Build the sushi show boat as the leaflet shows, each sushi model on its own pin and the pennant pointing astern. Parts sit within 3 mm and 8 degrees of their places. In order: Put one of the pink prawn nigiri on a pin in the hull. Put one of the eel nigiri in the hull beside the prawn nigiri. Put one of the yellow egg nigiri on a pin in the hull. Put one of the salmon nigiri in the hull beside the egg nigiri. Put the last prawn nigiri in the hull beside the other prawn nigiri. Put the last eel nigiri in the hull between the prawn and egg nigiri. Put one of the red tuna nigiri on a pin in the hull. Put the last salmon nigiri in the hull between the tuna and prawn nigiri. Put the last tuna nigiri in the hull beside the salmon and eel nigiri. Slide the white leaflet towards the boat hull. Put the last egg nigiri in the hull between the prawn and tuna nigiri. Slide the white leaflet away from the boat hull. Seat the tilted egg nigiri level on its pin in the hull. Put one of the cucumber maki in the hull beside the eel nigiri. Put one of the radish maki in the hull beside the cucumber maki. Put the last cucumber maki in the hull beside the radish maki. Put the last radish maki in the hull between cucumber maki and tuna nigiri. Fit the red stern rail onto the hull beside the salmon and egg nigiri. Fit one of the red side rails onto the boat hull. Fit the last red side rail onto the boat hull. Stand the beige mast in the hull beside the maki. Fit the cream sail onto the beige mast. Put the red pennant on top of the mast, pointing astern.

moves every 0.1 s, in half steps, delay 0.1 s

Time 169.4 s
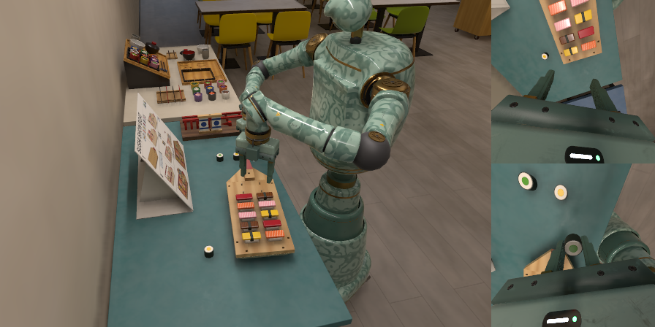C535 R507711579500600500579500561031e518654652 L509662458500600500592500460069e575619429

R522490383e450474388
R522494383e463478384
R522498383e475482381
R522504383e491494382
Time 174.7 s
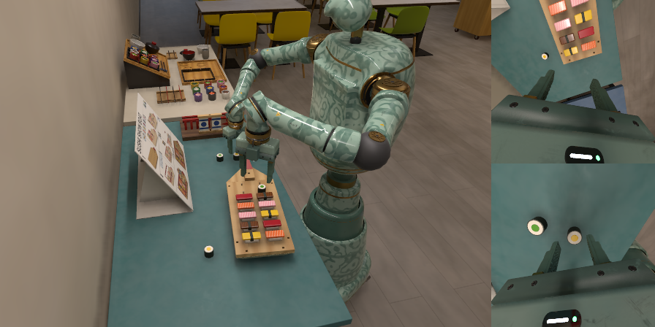C535 R491731597500600500578500562051e516643658 L509662458500600500592500460069e575619429

hold
R501518503
R503536503
R505538504
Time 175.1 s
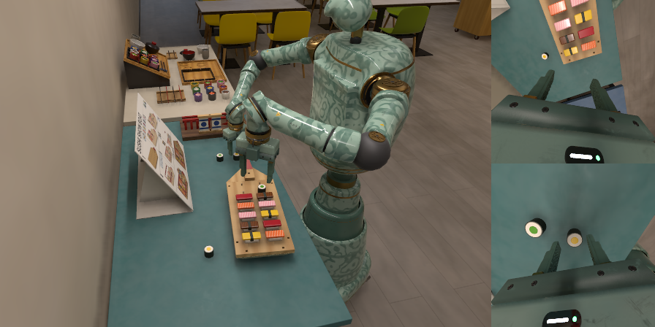C535 R492735598500600500578500562051e517646657 L509662458500600500592500460069e575619429

R504526501
R500512500
hold
hold
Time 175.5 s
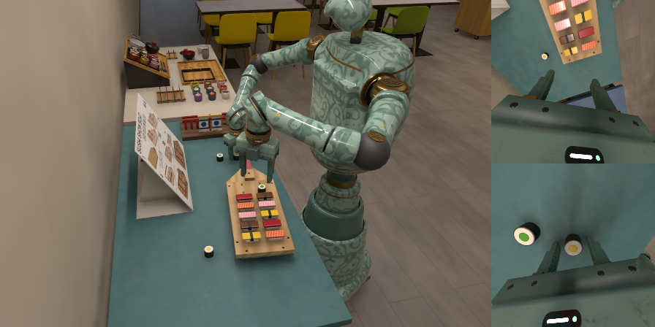C535 R492739598500600500578500562051e517648656 L509662458500600500592500460069e575619429

R502498501500500500476
hold
hold
R500500500
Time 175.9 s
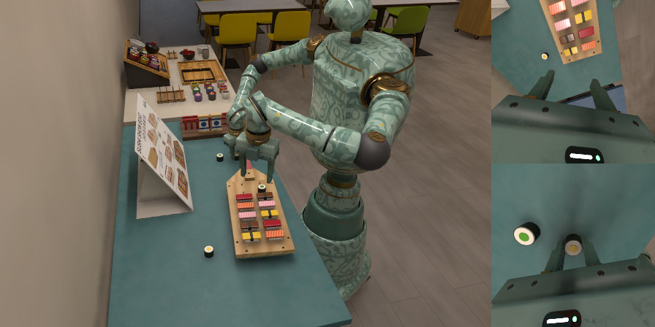C535 R492739598500600500578500562031e517647656 L509662458500600500592500460069e575619429

hold
R500500500500500500494
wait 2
R506480502
R515458500
R530432491
